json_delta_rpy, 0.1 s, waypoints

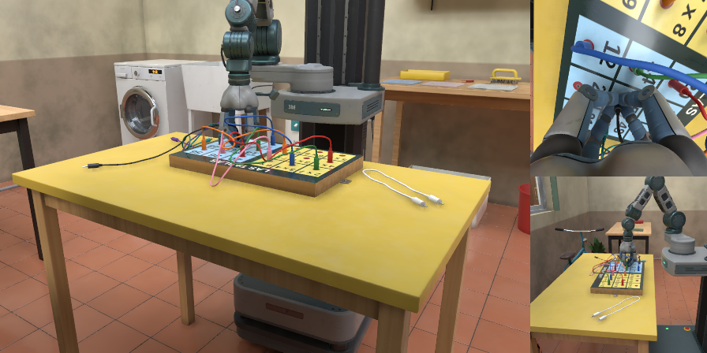R 376 -82 50, 1 0 -100, 88 -48 1, 4, tips 0 -9 152, 8 0 153, 0 14 155, -15 0 156. Base. Camera 1447 556 349, -84 -44 -31, -46 89 -1

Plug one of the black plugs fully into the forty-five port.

{"arm": {"position": {"x": -1.0, "y": -0.3, "z": -2.4}, "rotation": {"roll": -0.3, "pitch": 0.4, "yaw": 0.0}, "grip": 0.00, "thumb": {"thumb_x": 0.0, "thumb_y": 17.2, "thumb_z": -11.5}, "index": {"index_x": -29.3, "index_y": 0.0, "index_z": -24.0}, "middle": {"middle_x": 0.0, "middle_y": -35.5, "middle_z": -27.4}, "ring": {"ring_x": 38.0, "ring_y": 0.0, "ring_z": -29.0}}, "base": {"forward": -0.1, "left": 0.0, "turn_left": 0.0}}
